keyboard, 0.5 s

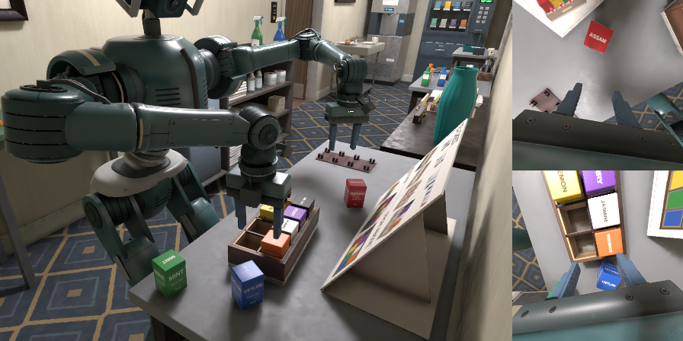R 14 399 564, 4 100 7, 91 -1 -41, 64. L 254 369 925, 0 100 0, -99 0 -16, 53. Base. Camera 516, 1 44 90, 100 -2 0

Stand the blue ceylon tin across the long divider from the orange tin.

R> a14 f1 s46 k3 e29 j3
